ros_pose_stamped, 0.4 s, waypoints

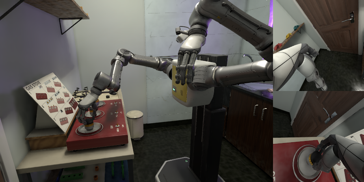R 725 142 135, 7 -11 -99, 83 56 0, 41, tips 14 21 134, 26 78 135, 7 79 135, -12 47 60. L 342 481 406, 0 0 -100, -71 -70 0, 104, tips 9 10 133, 25 -112 135, 6 -113 135, -11 -113 131. Base. Camera 643 1016 535, -21 -94 -28, -97 23 -4
right_pose: {position: {x: 0.7247, y: 0.1417, z: 0.1348}, orientation: {x: 0.467, y: 0.882, z: -0.033, w: 0.059}}
right_gripper: {position: 0.0412}
right_thumb: {thumb_x: 0.0137, thumb_y: 0.0212, thumb_z: 0.1341}
right_index: {index_x: 0.0265, index_y: 0.0781, index_z: 0.1354}
right_middle: {middle_x: 0.0071, middle_y: 0.0790, middle_z: 0.1352}
right_ring: {ring_x: -0.0115, ring_y: 0.0468, ring_z: 0.0603}
left_pose: {position: {x: 0.3423, y: 0.4812, z: 0.4064}, orientation: {x: 0.923, y: -0.385, z: 0.002, w: 0.001}}
left_gripper: {position: 0.1037}
left_thumb: {thumb_x: 0.0088, thumb_y: 0.0099, thumb_z: 0.1331}
left_index: {index_x: 0.0249, index_y: -0.1125, index_z: 0.1348}
left_middle: {middle_x: 0.0065, middle_y: -0.1126, middle_z: 0.1353}
left_ring: {ring_x: -0.0114, ring_y: -0.1132, ring_z: 0.1313}
base: {forward: 0.0000, left: 0.0000, turn_left: 0.000}

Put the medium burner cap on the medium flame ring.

right_pose: {position: {x: 0.7272, y: 0.1376, z: 0.1300}, orientation: {x: 0.468, y: 0.884, z: -0.001, w: 0.000}}
right_gripper: {position: 0.0267}
right_thumb: {thumb_x: 0.0137, thumb_y: 0.0359, thumb_z: 0.1314}
right_index: {index_x: 0.0258, index_y: 0.0712, index_z: 0.1337}
right_middle: {middle_x: 0.0068, middle_y: 0.0721, middle_z: 0.1336}
right_ring: {ring_x: -0.0110, ring_y: 0.0461, ring_z: 0.0606}
left_pose: {position: {x: 0.3427, y: 0.4807, z: 0.4065}, orientation: {x: 0.923, y: -0.385, z: 0.002, w: 0.001}}
base: {forward: -0.0001, left: -0.0002, turn_left: 0.000}
